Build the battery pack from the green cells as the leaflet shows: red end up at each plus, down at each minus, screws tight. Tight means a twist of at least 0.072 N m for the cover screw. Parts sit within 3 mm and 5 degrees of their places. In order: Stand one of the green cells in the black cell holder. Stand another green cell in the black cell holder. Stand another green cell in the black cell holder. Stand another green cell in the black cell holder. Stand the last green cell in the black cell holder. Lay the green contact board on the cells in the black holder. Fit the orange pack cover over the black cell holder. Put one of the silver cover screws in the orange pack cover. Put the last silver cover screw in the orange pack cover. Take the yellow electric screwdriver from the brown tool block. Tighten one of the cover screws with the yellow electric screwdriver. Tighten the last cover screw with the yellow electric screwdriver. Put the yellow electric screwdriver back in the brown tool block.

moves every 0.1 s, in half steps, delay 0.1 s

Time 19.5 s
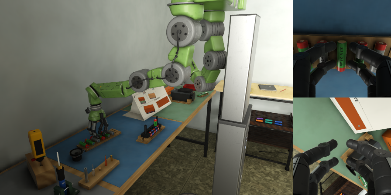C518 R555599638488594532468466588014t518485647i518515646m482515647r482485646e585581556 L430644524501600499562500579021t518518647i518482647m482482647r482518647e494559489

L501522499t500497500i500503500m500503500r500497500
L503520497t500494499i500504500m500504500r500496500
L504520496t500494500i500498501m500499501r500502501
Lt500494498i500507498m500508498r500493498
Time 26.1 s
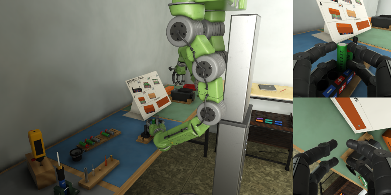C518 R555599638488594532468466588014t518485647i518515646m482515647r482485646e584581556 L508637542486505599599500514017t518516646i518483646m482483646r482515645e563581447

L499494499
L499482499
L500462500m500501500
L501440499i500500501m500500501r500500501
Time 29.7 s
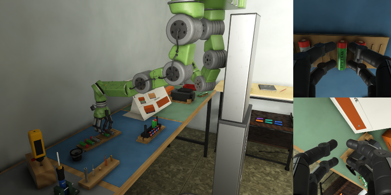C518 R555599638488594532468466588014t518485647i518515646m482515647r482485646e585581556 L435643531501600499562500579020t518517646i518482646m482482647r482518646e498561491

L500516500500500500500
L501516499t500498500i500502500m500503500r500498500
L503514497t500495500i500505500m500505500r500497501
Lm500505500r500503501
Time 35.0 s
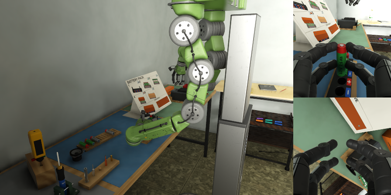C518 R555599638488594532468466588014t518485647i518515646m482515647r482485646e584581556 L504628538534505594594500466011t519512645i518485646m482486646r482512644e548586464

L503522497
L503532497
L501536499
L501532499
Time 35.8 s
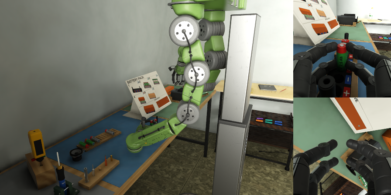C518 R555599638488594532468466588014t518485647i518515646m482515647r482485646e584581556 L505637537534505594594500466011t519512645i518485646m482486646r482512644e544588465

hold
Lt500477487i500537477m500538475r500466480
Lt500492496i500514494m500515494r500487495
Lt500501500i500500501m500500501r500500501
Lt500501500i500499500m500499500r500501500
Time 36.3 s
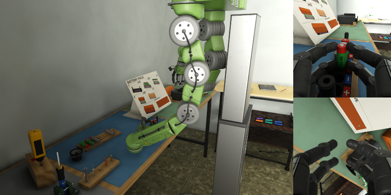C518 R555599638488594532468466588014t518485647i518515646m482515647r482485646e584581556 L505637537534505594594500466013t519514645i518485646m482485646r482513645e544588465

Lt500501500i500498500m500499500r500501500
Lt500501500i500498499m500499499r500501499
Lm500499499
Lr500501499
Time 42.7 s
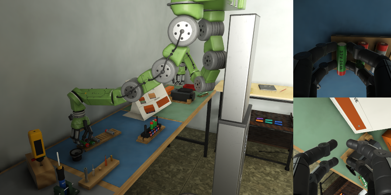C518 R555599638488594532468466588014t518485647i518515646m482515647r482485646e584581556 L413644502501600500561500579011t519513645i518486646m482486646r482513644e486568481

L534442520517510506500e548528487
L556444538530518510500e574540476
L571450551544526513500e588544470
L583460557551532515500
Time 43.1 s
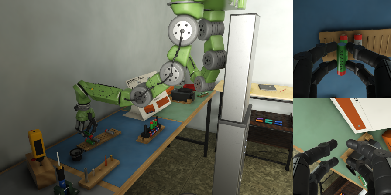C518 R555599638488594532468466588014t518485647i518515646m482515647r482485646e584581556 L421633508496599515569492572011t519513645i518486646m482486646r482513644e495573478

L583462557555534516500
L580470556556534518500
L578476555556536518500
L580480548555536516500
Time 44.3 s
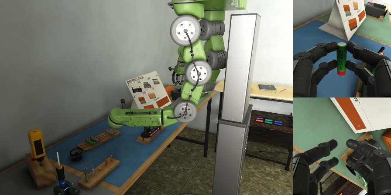C518 R555599638488594532468466588014t518485647i518515646m482515647r482485646e584581556 L478620534518529594598488485011t519512645i518486646m482486646r482512644e540586466

L615506492538526508500
L591522490528520506500
L564536491520514503500
L533538496510508502500
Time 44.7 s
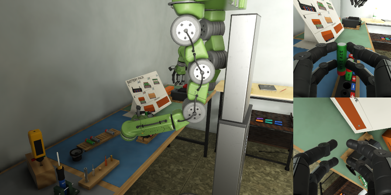C518 R555599638488594532468466588014t518485647i518515646m482515647r482485646e584581556 L499622533532508594595499468011t519512645i518486646m482486646r482512644e549586465

L513532499
L501520499500502500500
Lt500469480m500545466
hold
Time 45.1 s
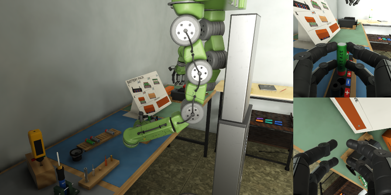C518 R555599638488594532468466588014t518485647i518515646m482515647r482485646e584581556 L502628532534506594594500466011t519512645i518486646m482486646r482512644e548587465

hold
hold
hold
L499498499
hold
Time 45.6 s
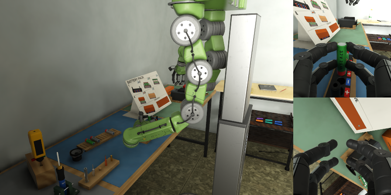C518 R555599638488594532468466588014t518485647i518515646m482515647r482485646e584581556 L502628532534506594594500466011t519513645i518486646m482486646r482513644e547587465

hold
hold
L501510499
L503522497
L503534497
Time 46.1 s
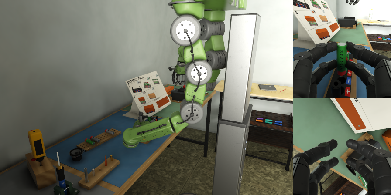C518 R555599638488594532468466588014t518485647i518515646m482515647r482485646e584581556 L502629532534506594594500466011t519513645i518486646m482486646r482513644e547587465

L501540499
L500536500501500501500
L501524499
L501512499
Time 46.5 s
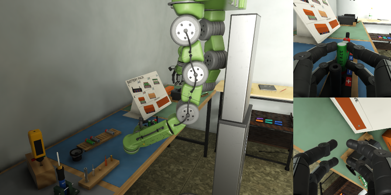C518 R555599638488594532468466588014t518485647i518515646m482515647r482485646e584581556 L502636532535505594594500465011t519513645i518486646m482486646r482513644e543588466

hold
hold
hold
Lt500483492i500527486m500527486r500476488
Lt501500500i500501500m500501500r500499500
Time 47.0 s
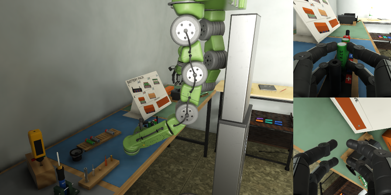C518 R555599638488594532468466588014t518485647i518515646m482515647r482485646e584581556 L502637532534505594594500466011t519513645i518486646m482486646r482513644e542588466

Lt500501500i500499500m500499500r500501500
Lt500501500i500499500m500499500r500501500
Lt500501499i500499499m500499499r500501499
Lt500502500i500499500m500498500r500501500
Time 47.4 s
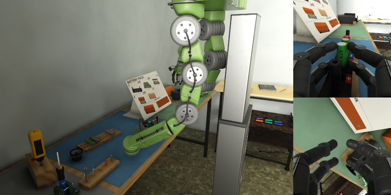C518 R555599638488594532468466588014t518485647i518515646m482515647r482485646e584581556 L502637532534505594594500466017t519515646i518483647m482483647r482515645e542588466

Lt500502500i500499500m500498500r500501500
Lt500501500i500499500m500499500
L501492499i500499500m500499500
L501478499t500501500i500499500m500499500r500502501
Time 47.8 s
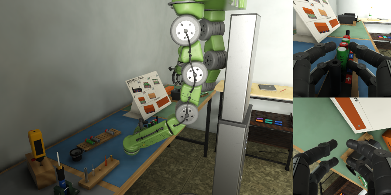C518 R555599638488594532468466588014t518485647i518515646m482515647r482485646e584581556 L502637532534505594594500466019t519517646i518482646m482482646r482516645e542588466

L500456497t500502500i500499500r500503501
L499434499499498499500i500499500m500499500r500503501
L483426500494496497500t499500500i500502499m500502499r500500501
L458432502486492494500t499494499i500509497m500509497r500492498
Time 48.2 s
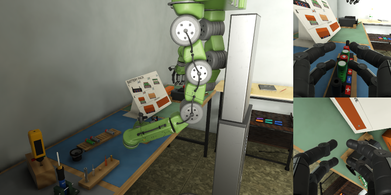C518 R555599638488594532468466588014t518485647i518515646m482515647r482485646e584581556 L501627532533506594594499467022t519519646i518481646m482481646r482519646e547587465

L425448500472486491500t499500500i500502500m500502500r500499500
L397466497459480487500t500494498i500509497m500509497r500490496
L380482488451474484500t500502501i500496502m500496502r500503501
L377490480445470484500
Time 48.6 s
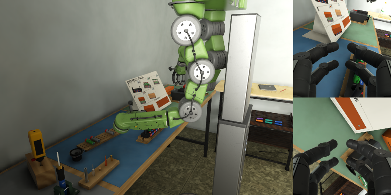C518 R555599638488594532468466588014t518485647i518515646m482515647r482485646e584581556 L488619532526522594596489476014t518516645i518487645m482486645r482514645e545586465

L384492473441468485500
L394496466439466486500r500503501
L403502463439466486500
L410510462441464488500e438490510
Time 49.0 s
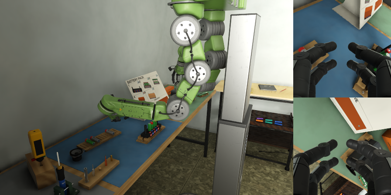C518 R555599638488594532468466588014t518485647i518515646m482515647r482485646e584581556 L463618527511556582596473505019t518517646i518483647m482482647r482517646e532584467

L413516462439462489500e435490516
L414524460439462489500e432486521
L414530463441462491500e423478527
L414538466442460489500e419474534
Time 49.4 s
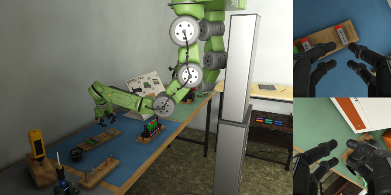C518 R555599638488594532468466588014t518485647i518515646m482515647r482485646e584581556 L442623517499587550586475544019t518518646i518482647m482482647r482518646e519581470

Re500498500 L416542470442460489500e413472540
L418548476445462489500
L431542483453468492500
L452532488466478494500
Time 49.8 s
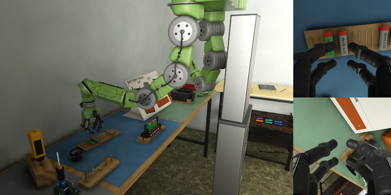C518 R555599638488594532468466588014t518485647i518515646m482515647r482485646e584581556 L424632511499599513568492572019t518518646i518482647m482482647r482518646e500575478

L473520492480486497500
L493510496492494500500
hold
L504500499
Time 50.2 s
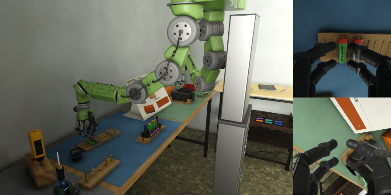C518 R555599638488594532468466588014t518485647i518515646m482515647r482485646e584581556 L418636509500600500562499579019t518518646i518482647m482482647r482518646e491570483

hold
L501506499
L503516500499500499500
L503528500
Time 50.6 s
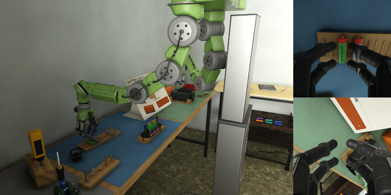C518 R555599638488594532468466588014t518485647i518515646m482515647r482485646e585581556 L419637509500600500562500579019t518518646i518482647m482482647r482518646e491571483

L503536500499500499500
L504536499
L503526500
L501520499
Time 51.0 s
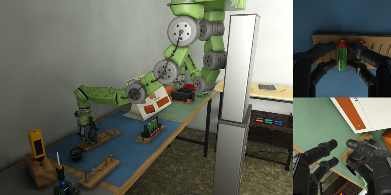C518 R555599638488594532468466588014t518485647i518515646m482515647r482485646e584581556 L419644509501600499562500579019t518518646i518482647m482482647r482518646e490571483

L501516499
L503514500t500495500i500505500m500505500r500496500
L503512500r500502501
Lt500495500i500505500m500505500
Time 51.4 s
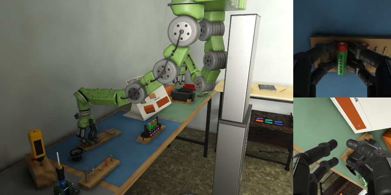C518 R555599637488594532468466588014t518485647i518515646m482515647r482485646e584581556 L418646509501600500562500579016t518515647i518484647m482484647r482514645e489571484

Lt500494497i500511495m500511495r500492497
Lt500480489i500529484m500529484r500473486
Lt500469481i500543470m500543470r500459473
Lt501467478i500545466m500545466r500456468
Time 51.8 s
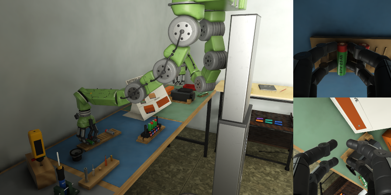C518 R555599638488594532468466588014t518485647i518515646m482515647r482485646e584581556 L418646509501600500562499579012t518514646i518486646m482486646r482513645e489570484

Lt501468479i500545467r500457470
hold
L504506499t500469481r500458471
L504504499
L504498499
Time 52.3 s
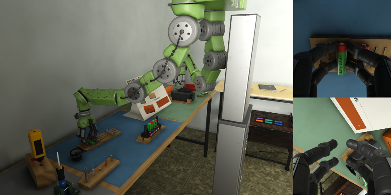C518 R555599638488594532468466588014t518485647i518515646m482515647r482485646e584581556 L418646510502600500562499579011t519512645i518486646m482486646r482512644e489570484

L504492499
L504484499
L501474499
L507460502504504501500
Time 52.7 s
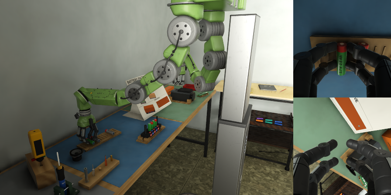C518 R555599638488594532468466588014t518485647i518515646m482515647r482485646e584581556 L419645509501600499562500579011t518513645i518486646m482486646r482512644e490571483

L518444505511508503500
L534436512523516506500
L548438521535526508500
L559444526545534509500
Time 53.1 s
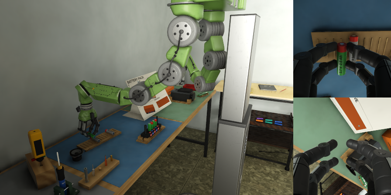C518 R555599638488594532468466588014t518485647i518515646m482515647r482485646e584581556 L422635511499600507566495575011t518513645i518486646m482486646r482512644e496573481

L566448531549536511500
L567454532552536511500
L569460534555538511500
L570464532555538511500
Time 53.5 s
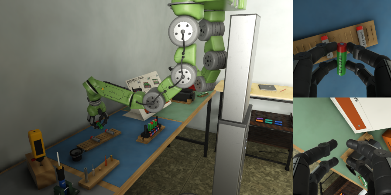C518 R555599638488594532468466588014t518485647i518515646m482515647r482485646e584581556 L434624518497592540583481552011t518513645i518486646m482486646r482512644e510578473

L573470532555536511500
L580476528556534509500
L586482525558534511500
L594488520559534512500
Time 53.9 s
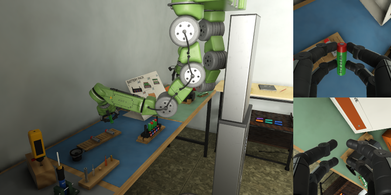C518 R555599638488594532468466588014t518485647i518515646m482515647r482485646e584581556 L450618526504571571594474521011t518513645i518486646m482486646r482512644e523582469

L602496513558532514500
L609502506556530512500
L616510502556530512500
L617518495552528511500
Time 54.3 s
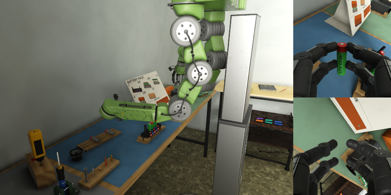C518 R555599638488594532468466588014t518485647i518515646m482515647r482485646e584581556 L470615529517540590598481490011t518513645i518486646m482486646r482513644e536585466

L615524489546524511500
L598534486538520511500
L572544488527514508500
L544546494515510504500
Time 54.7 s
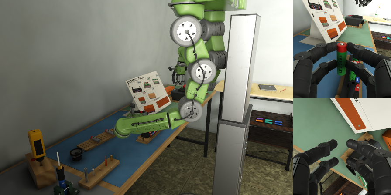C518 R555599638488594532468466588014t518485647i518515646m482515647r482485646e584581556 L493619528531512594595496470011t518513645i518486646m482486646r482513644e546586466

L521542496
L506526497503502500500
L501512499
hold
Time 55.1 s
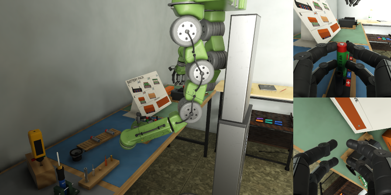C518 R555599638488594532468466588014t518485647i518515646m482515647r482485646e584581556 L499627527534505594594500466011t518513645i518486646m482486646r482512644e545587466

L501500499
hold
L501506499
L501516496
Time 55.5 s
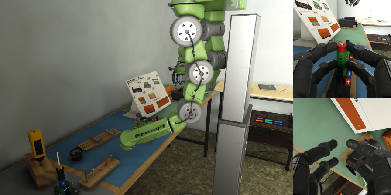C518 R555599638488594532468466588014t518485647i518515646m482515647r482485646e584581556 L499628527534505594594500466011t518513645i518486646m482486646r482512644e545587466

L500528494
L500538494
L500538497
L501530499
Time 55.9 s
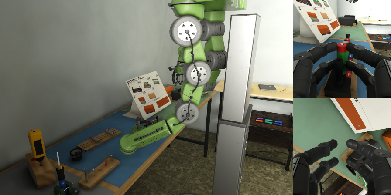C518 R555599638488594532468466588014t518485647i518515646m482515647r482485646e584581556 L499634526534505594594500465011t518513645i518486646m482486646r482513644e542588466

L503524497
hold
hold
L501522499496502499500
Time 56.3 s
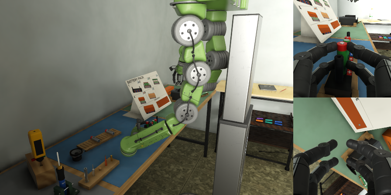C518 R556599637488594532468466588014t518485647i518515646m482515647r482485646e585581556 L499634526534504594594502466011t519513645i518486646m482487646r482513644e539588466

hold
hold
L503504497
L503486497
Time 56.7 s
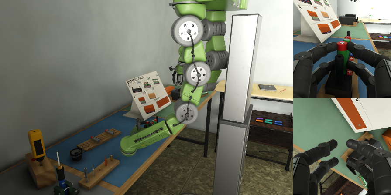C518 R556599637488594532468466588014t518485647i518515646m482515647r482485646e584581556 L499635527534505594594501466011t520513645i518486646m482487645r482513644e540588466

L501470499
L497458500
L503470497
hold
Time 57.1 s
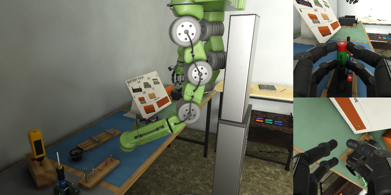C518 R554599638488594532468466588014t518485647i518515646m482515647r482485646e584581556 L498629527534506594594500466011t519513645i518486646m482487646r482513644e544587466

hold
hold
hold
L500500500
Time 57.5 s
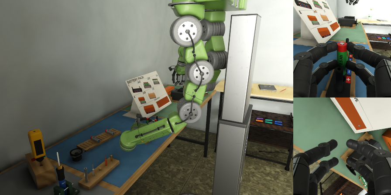C518 R555599638488594532468466588014t518485647i518515646m482515647r482485646e584581556 L499628526534506594594500465011t519513645i518486646m482487646r482513644e544587466

L501506501
L501516501500498500500
L503528500
L503536500
